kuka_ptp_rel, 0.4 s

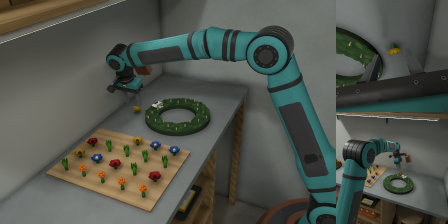R joints -10 22 83 -15 76 94, 870 83 67, 4 -25 -97, 98 18 0, 52. Camera 36 915 692, 53 -68 -51, -80 -60 -4

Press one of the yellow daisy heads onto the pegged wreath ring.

PTP_REL {A1 5.07, A2 0.47, A3 -1.10, A4 16.02, A5 1.46, A6 -8.99}
